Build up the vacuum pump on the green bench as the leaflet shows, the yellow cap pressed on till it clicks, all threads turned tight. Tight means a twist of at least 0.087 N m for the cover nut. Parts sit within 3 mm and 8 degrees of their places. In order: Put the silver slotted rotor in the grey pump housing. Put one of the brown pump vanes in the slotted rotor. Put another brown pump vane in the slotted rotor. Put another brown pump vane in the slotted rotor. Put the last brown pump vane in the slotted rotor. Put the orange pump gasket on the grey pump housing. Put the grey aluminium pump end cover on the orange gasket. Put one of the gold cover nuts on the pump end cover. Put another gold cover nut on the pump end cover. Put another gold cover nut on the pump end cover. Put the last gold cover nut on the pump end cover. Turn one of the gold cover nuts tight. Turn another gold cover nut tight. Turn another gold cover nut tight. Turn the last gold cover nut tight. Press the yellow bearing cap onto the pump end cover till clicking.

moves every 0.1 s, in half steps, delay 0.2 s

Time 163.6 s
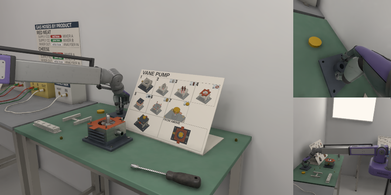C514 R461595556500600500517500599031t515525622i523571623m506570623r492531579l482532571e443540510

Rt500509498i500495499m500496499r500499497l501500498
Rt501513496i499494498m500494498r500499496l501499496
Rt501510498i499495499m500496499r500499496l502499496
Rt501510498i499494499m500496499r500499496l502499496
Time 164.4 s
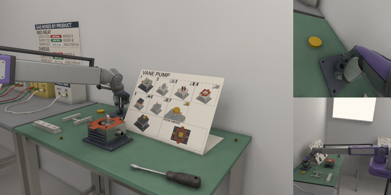C514 R461595556500600500517500599028t516526622i524569623m506569623r492530574l484531565e443540510

Rt501513496i499493498m500494498r500499496l500500497
Rt501518495i499490498m500492498r500499496
Rt502518494m499491497r500499496l500500498
Rr500500496
R500494498i498490498l500501499
R500480498
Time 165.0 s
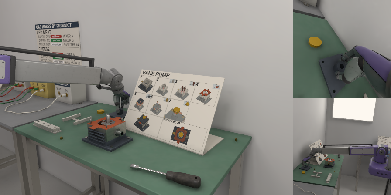C514 R461595556500600500517500599027t516526622i524568623m506569623r492528567l483530558e443540510

R500462498
R500446498t502520494i498489498m500491497r500501497
R500440498t502522492i498488497m500489496l501500500
R500458498500498502500
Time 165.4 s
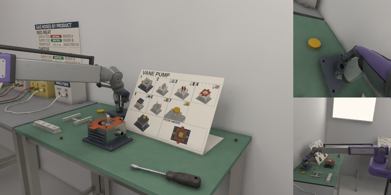C514 R461591556500600500517500599027t516526622i524568623m506569623r492528565l483531557e443538510

R500476498
hold
hold
R500468498500508500500
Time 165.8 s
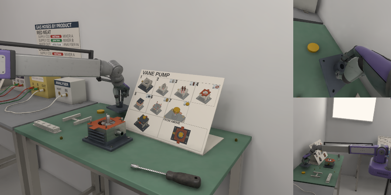C514 R461585556500600500516500599026t516527622i523568623m506568623r493529564l483531556e443531510

R500438498500518500500
R498404498502526500500
R499386496502530498500
R499378492500536498500
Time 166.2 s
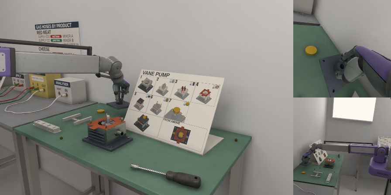C514 R461579556499600500523500597026t516527622i523568623m506569623r493529564l483531556e442527510

R500378486500542500500
R500396472500552500500t501521493
R500422456500560500500
R498456444498564500500
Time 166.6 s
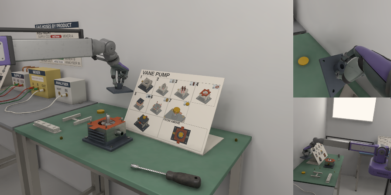C514 R461557554500600501547500589026t516527622i523568623m506569623r493529564l483531556e436509509

R499478436498564500500
R500492429498564500500
R500496427500564500500
R500498427498564500500
